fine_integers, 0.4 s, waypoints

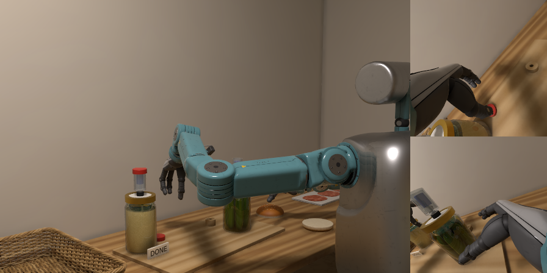R 501 236 114, -25 91 -34, 97 26 0, 96, tips 16 -12 123, 21 104 125, 4 106 126. L 472 547 160, 0 0 -100, -97 -25 0, 63, tips 15 -8 124, 21 -86 125, 4 -86 125. Base. Camera -959 930 529, 94 -32 -13, -32 -95 -1
50087,23557,11431,-12296,-16053,-8575,9600,1550,-1214,12303,2142,10435,12471,436,10611,12564,47201,54675,15990,-24849,19203,-36,6342,1453,-763,12427,2080,-8600,12525,376,-8609,12496,0,0,0

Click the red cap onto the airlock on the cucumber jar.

50085,23561,11431,-12295,-16052,-8576,9600,1539,-1244,12329,2146,10531,12467,443,10606,12569,47189,59459,8314,-28395,13463,-31,6385,1462,-736,12425,2076,-8621,12524,379,-8630,12499,-14,-7,1
